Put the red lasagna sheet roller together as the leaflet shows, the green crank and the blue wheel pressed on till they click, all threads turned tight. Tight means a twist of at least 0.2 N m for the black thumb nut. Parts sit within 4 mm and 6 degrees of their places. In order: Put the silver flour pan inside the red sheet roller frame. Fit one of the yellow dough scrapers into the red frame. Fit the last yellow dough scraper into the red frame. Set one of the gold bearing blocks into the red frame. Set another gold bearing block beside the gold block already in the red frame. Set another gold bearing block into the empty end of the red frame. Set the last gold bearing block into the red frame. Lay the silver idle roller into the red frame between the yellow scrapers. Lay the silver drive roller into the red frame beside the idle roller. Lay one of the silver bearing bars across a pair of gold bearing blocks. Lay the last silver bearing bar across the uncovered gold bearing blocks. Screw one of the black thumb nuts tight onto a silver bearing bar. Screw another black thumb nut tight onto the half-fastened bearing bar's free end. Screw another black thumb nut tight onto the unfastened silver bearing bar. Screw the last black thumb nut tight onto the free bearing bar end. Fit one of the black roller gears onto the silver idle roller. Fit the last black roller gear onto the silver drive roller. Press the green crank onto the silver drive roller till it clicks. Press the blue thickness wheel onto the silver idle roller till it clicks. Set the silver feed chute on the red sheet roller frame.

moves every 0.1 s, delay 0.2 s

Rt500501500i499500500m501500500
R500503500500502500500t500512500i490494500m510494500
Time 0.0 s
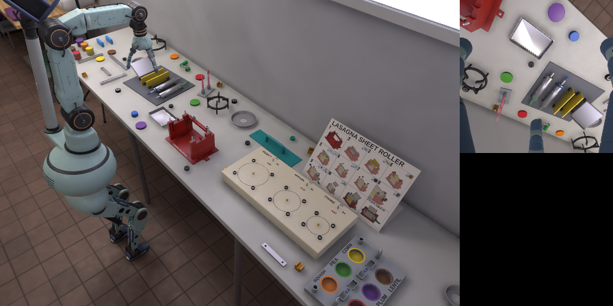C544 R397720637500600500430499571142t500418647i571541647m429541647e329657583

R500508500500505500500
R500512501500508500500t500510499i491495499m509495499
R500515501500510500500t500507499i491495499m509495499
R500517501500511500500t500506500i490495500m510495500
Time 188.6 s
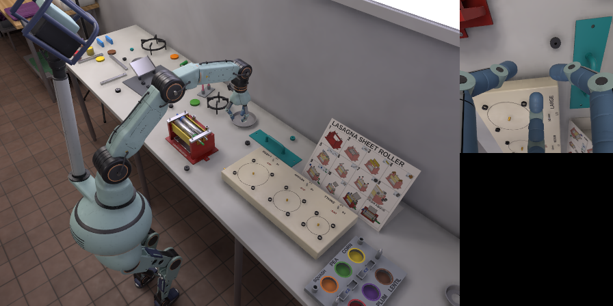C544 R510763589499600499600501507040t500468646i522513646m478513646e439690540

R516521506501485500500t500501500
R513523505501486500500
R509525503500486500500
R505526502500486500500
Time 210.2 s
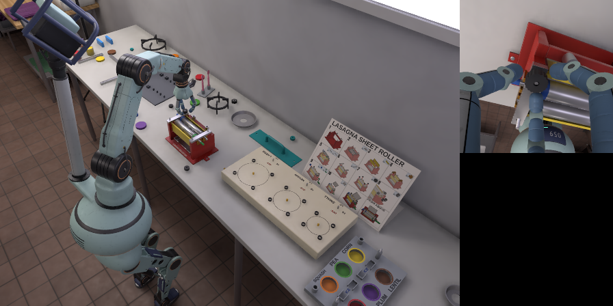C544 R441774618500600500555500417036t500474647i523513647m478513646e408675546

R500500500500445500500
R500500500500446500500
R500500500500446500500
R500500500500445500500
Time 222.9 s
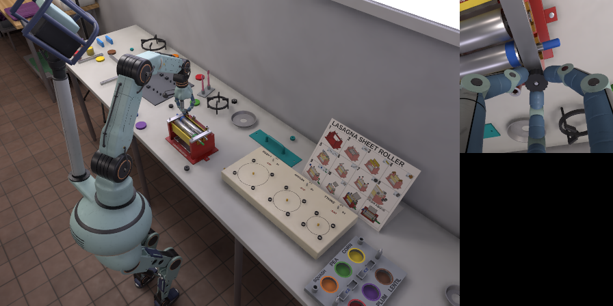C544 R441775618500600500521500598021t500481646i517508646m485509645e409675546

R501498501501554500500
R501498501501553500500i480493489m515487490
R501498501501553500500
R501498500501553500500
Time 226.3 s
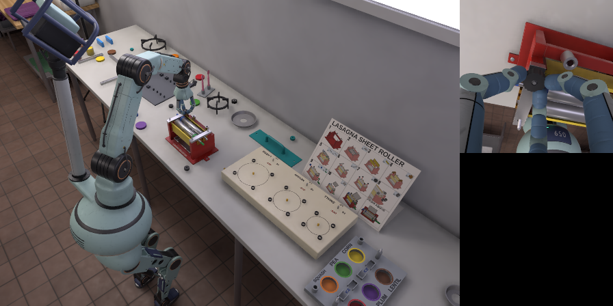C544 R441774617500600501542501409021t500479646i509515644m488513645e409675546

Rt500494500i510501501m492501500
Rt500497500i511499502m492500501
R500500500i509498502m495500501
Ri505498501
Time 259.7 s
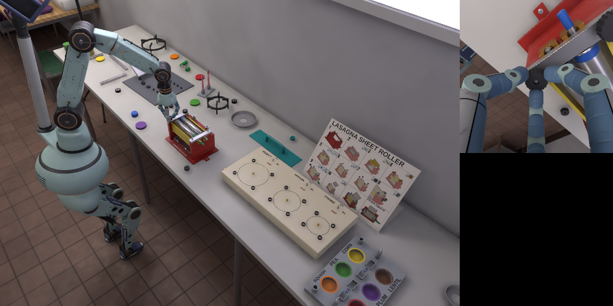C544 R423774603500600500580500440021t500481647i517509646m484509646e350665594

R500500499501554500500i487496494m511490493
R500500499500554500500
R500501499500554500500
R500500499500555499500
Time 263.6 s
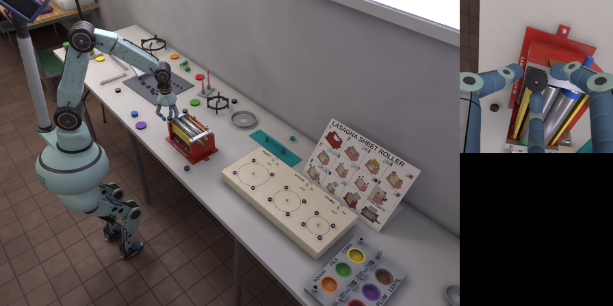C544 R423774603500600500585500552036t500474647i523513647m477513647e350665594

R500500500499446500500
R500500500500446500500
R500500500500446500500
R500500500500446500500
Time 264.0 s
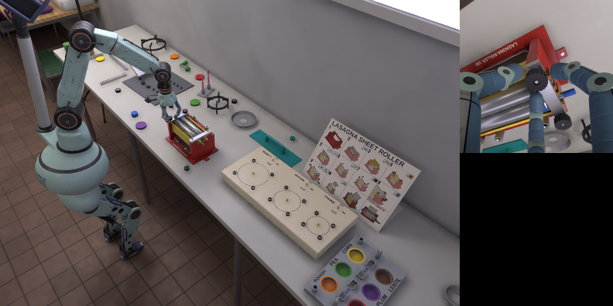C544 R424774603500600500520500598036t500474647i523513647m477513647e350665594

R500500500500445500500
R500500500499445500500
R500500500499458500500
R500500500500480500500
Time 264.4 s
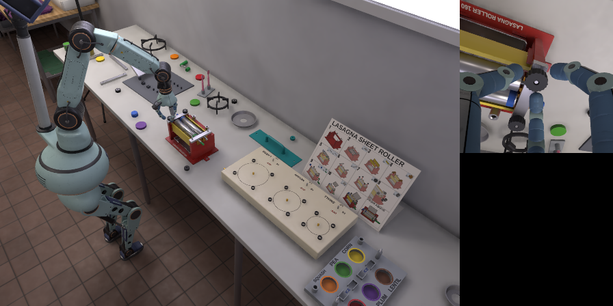C544 R424774603500600501443500582036t500474647i523513647m477513647e350665594

R500500500
hold
hold
Rt500505500i495497500m504498500
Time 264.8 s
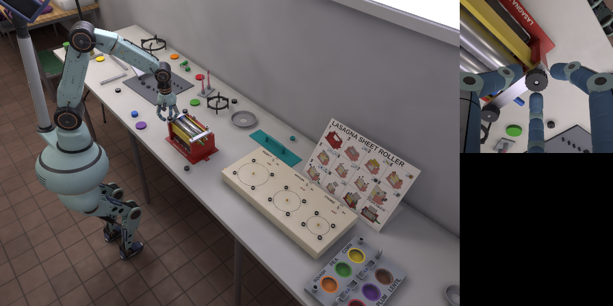C544 R424774603500600500416500554036t500474647i523513647m477513647e350665594

hold
Rt500505500i495497500m504498500
Rt500505500i495497500m504498500
Rt500505500i495497500m504498500
Rt500500499i499500499m504497500
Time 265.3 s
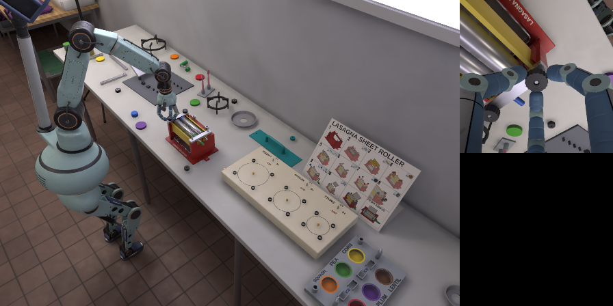C544 R424774603500600500416500554027t500479647i518511647m481511647e350665594

Rt500503498i495497497m503498498
Rt500508497i490494495m508495496
Rt500510497i488493495m510495495
Ri489493495
R500500501500512500500
R499500501500534500500
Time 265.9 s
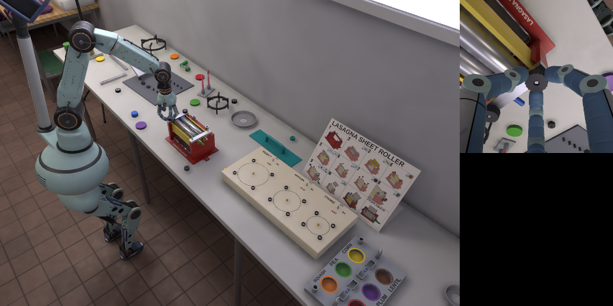C544 R424774603500600500416500554022t500481647i516510647m483510646e350665594

R499500501500549500500
R500500501500553500500
R500500501501554500500t500510495i486494493m510493494
R500500501501554500500t500511495i485494493m511492494
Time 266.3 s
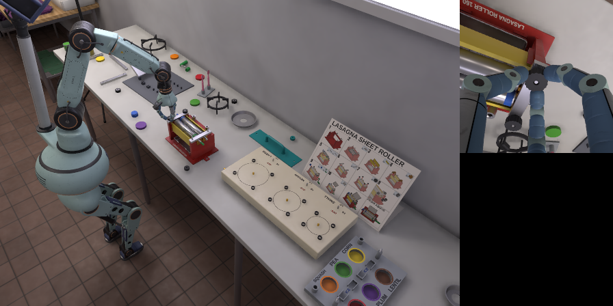C544 R424774603500600500456500590022t500481647i517508647m484510646e350665594

R500500501500555500500t500512494i484493492
R500500501500554500500m511492494
R501500501500554499500
R501500500501555499500i485494493
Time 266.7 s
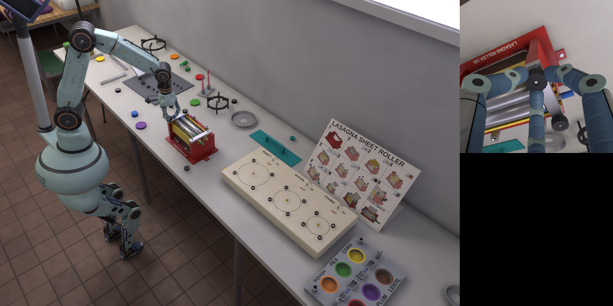C544 R424774603500600500535500594021t500481647i516508647m484509646e350665594

R501500500501555500500
R501500500501554500500
R501500500500554500500
R501500500500554499500
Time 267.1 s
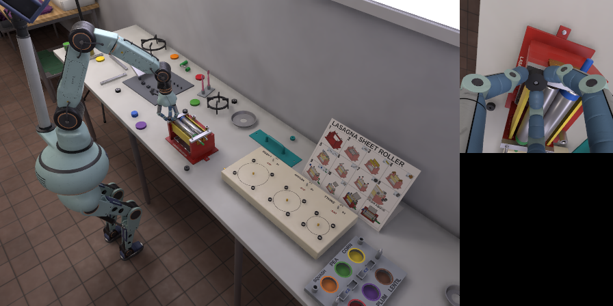C544 R424774603500600500593500537021t500481646i516509647m484509646e350665594

R501500500500554499500
R500500500500554500500
R500500500501555500500
R500500499500554499500
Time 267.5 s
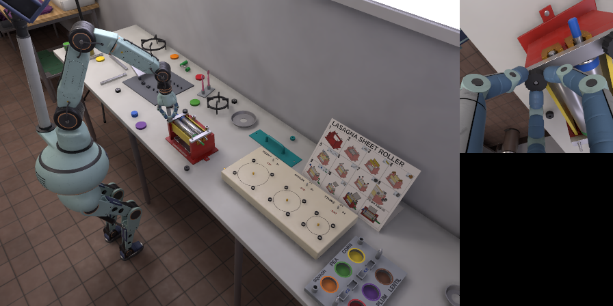C544 R424774603501600500591499458021t500481646i516509647m484509646e350665594

R500500499500554499500
R500500500500553500500
R500500499501555500500
R500500499500555500500
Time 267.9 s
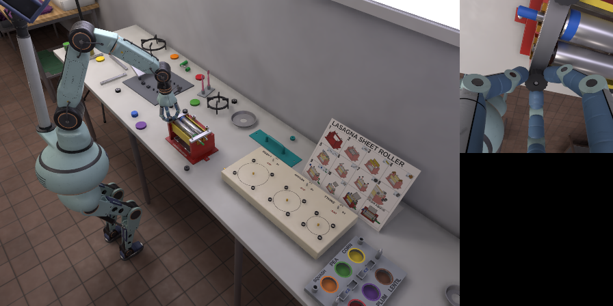C544 R424774603501600500531500405021t500481646i516509647m484509646e350665594

R499500500500555500500
R499500500500554500500
R499500500500554500500i486492492m511491493
R499500500500555500500
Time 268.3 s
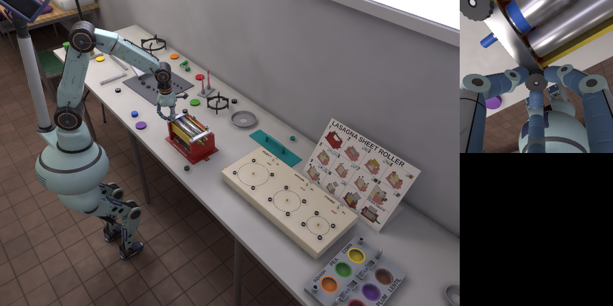C544 R424774603500600500452500412021t500482646i516509647m484510646e350665594

R499500500500541499500
R499500500500520500500
Rt500510496i487494494m509493495
Rt500509496i489496495m507494496
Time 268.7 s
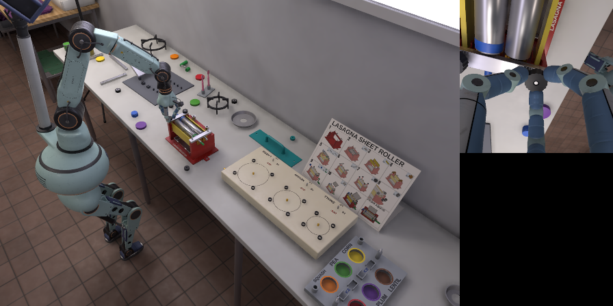C544 R423774603501600500407501462021t500481646i516508647m484509646e350665594

Rt500510496i487495495m509493496
Rt500505498i493497497m505496498
Rt500501500i500499500m501500500
Rt500498500i502501500m498501500
Rt500496500i503502500m496502500
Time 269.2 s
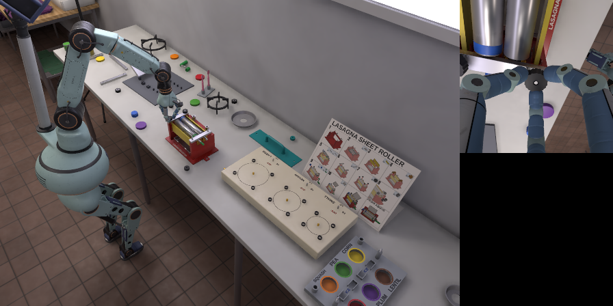C544 R423774603500600500407500464022t500480647i517509647m484509646e350665594

R500500500t500495499i505504499m494503499
Rt500495499m496503500
Rt500498500
Ri501501500
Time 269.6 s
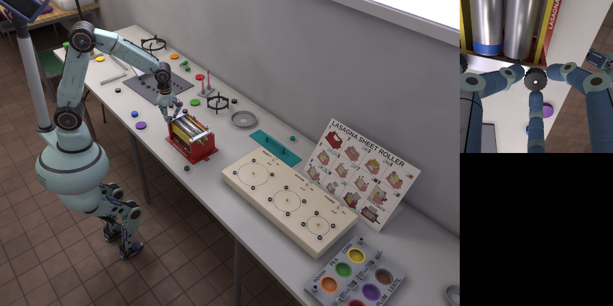C544 R423774603500600500407500464032t500475646i521511646m479512646e350665594

R500500500500488500500
R501500501500466500500
R501500501500451500500
R501500500500446500500
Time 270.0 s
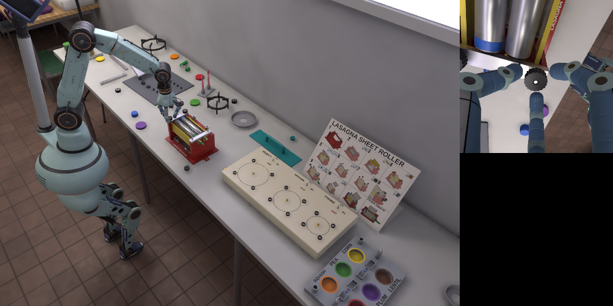C544 R423774603500600500413500451036t500474647i523512646m478513646e350665594

R500500500500446500500
R500500500500446500500
R500500500500447500500
R500500500500445500500
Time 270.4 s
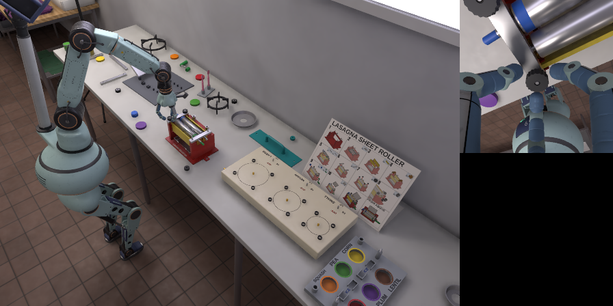C544 R423774604500600500475500403036t500474647i523513646m478513646e350665594

R500500500500445500500
R500500500500447500500
R500500500500446500500
R500500500499446500500
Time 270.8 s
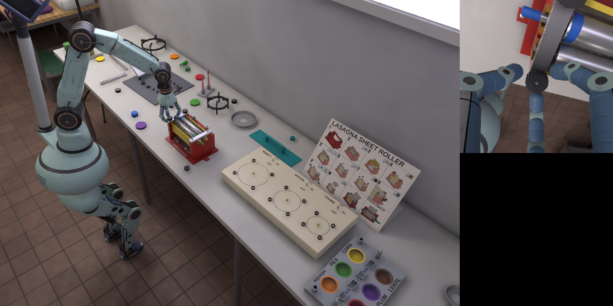C544 R424774604501600500554500416036t500474647i523513646m478513646e350665594

R500500500499445500500
R500500500500446501500
R500500499500446501500
R500500500500446500500
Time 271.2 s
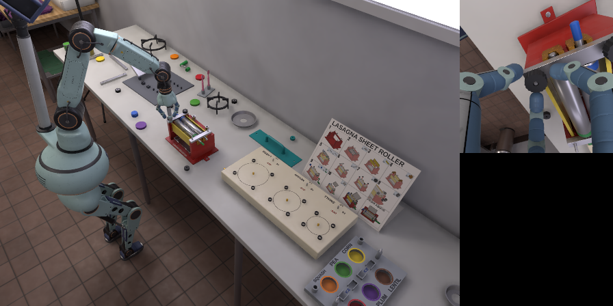C544 R424774604501600500598499482036t500474647i523513646m478513646e350665594

R500500500500446500500
R500500500500446500500
R500500500499446500500
R500500500499446500500
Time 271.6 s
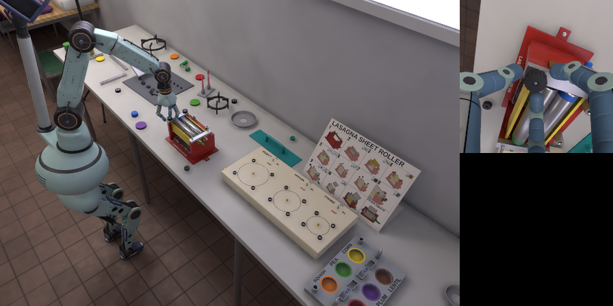C544 R423774604500600501580499559036t500474647i523513646m478513646e350665594

R500500500500446500500
R500500500500446500500
R500500500499446500500
R500500500499446500500
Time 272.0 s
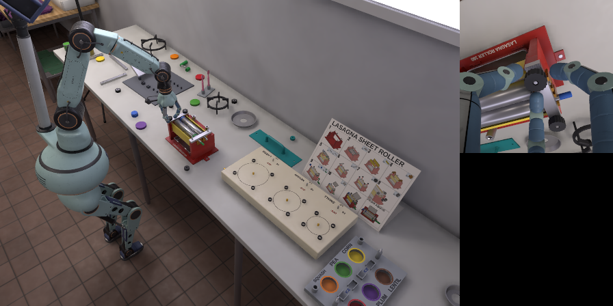C544 R424774604501600501512499599036t500474647i523513646m478513646e350665594

R500500500500447500500
R500500500500446501500
R500500500500458500500
R500500500500480500500
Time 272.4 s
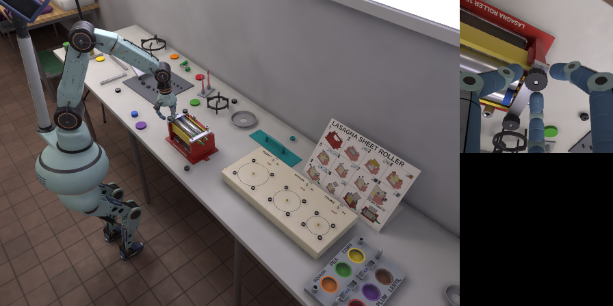C544 R423774604500600501435500576036t500474647i523513646m478513646e350665594

hold
hold
hold
Rt500505500i496498500m503498500
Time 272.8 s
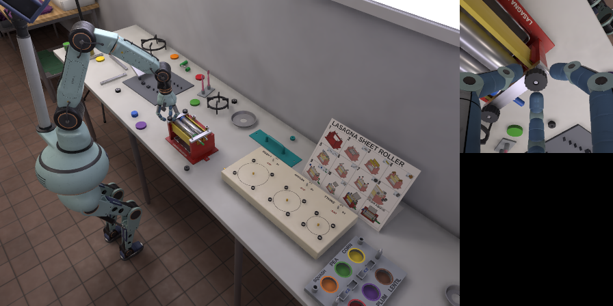C544 R423774603500600500417500555036t500474647i523513646m478513646e350665594

hold
Rt500505500i496498500m503498500
Rt500505500i496498500m503498500
Rt500501500i496498501m503498501
Ri496498500m503498500
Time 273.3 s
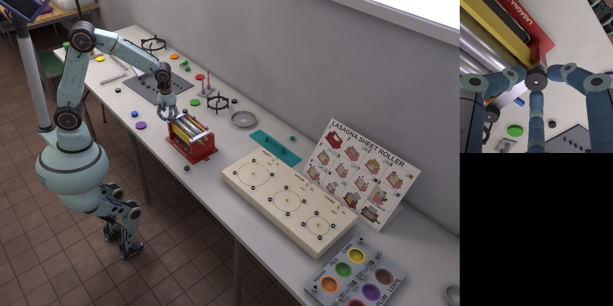C544 R423774603500600500417500555027t500479647i519510646m481511646e350665594

Ri500501500m502499500
Rt500509497i492496496m507496496
Rt500515494i485491492m514492492
Ri485491492
R500500501500512500500
R500499501500534500500
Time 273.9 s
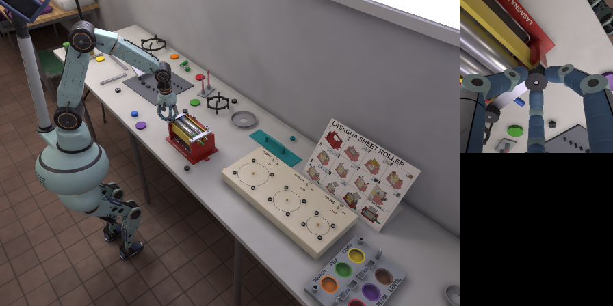C544 R424774603500600500417500555022t500481647i516510647m484509646e350665594

R500499501500548500500
R500499501500552499500t500514494i483492491m513490493
R500499501500553499500t500516492i481491489m515489491
R500499501501553500500t500517492i479490488m517488490
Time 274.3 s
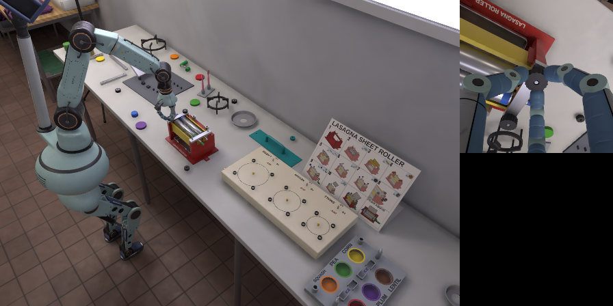C544 R424774604500600500448500585021t500481647i517508646m485510646e351666594

R501499501501553500500
R501499501500553500500
R501499501500553500500
R501499501501553499500
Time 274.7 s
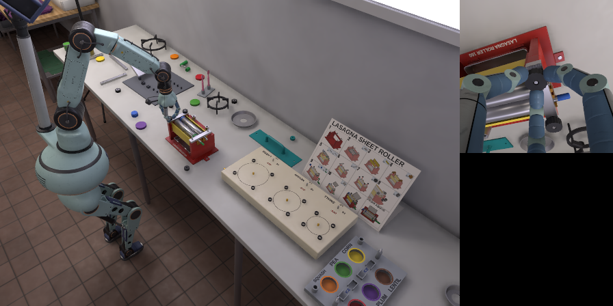C544 R424774603500600500525500597021t500481647i517508646m485509646e350665594

R501499501501554499500
R501499501501553500500
R501499500500554500500
R501499500500553499500
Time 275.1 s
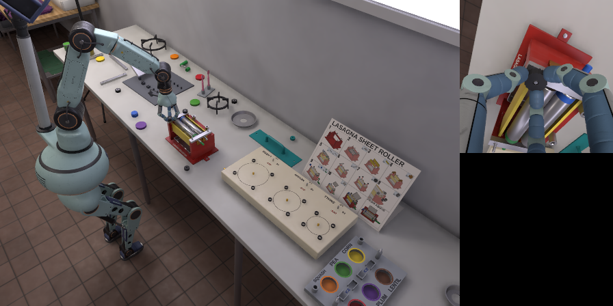C544 R424774603501600500587499549021t500481647i516508646m485509646e351665594

R501499500500554499500
R501499500501554499500
R501499500501554499500
R501499500500553500500
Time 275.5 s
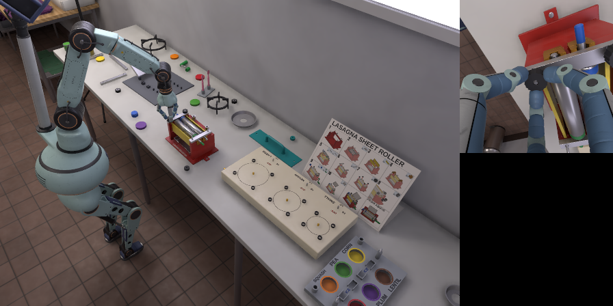C544 R424774603500600500596500471021t500481647i516508646m484509646e351666594

R501499500500554500500
R501499500500553499500
R500499500500548499500t500517491i480491489m516486489
R501499500500541499500
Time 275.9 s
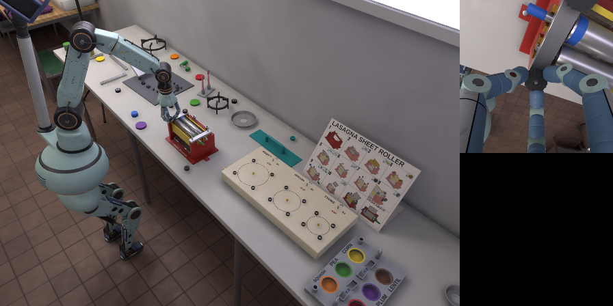C544 R424774603500600500545500410021t500481647i516508646m485510646e351666594

R501499500500533499500i478494489m513483490
R501499499500525500500i477496489
R501499499500517500500m512481489
hold
